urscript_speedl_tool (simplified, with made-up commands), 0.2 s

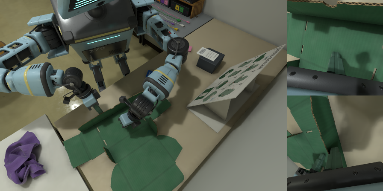R -228 643 346, 30 93 -22, -48 35 81, 0. L -109 697 298, -43 91 1, 76 35 54, 0. Base. Camera 714, -3 83 56, 100 3 0

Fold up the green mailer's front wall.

right: speedl(in_tool([0.016, -0.084, 0.103, 0.00, -0.12, 0.04]), a=5)
right: rq_move(255)
left: speedl(in_tool([0.000, 0.000, 0.000, 0.00, 0.00, 0.00]), a=5)
left: rq_move(255)
set_base([0.000, 0.000, 0.00])
